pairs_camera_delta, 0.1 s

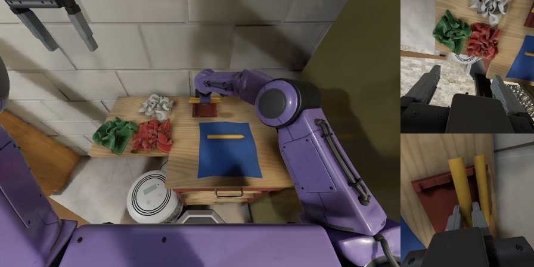R 22 -181 740, 0 14 99, 0 -99 14, 20. L -332 -229 343, 0 58 81, 100 0 1, 94. Base. Head 0 54. Camera 1411, 0 -58 -81

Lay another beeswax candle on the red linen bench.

R: position x=+6 y=+12 z=-13 rotation rx=-3.0 ry=+0.0 rz=+0.0 grip=-4 | L: position x=+0 y=+0 z=+0 | base forward=+0 left=+0 turn_left=+0.0 | head pan=+0.0 tilt=-0.1
